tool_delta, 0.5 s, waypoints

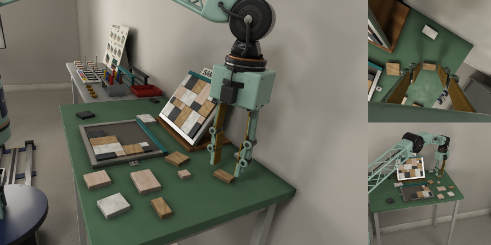R 142 332 566, 0 100 0, 75 0 -66, 60. Base. Camera 384, 3 38 92, 100 -8 0

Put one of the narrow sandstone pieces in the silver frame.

R499500518500500500500 B500500500
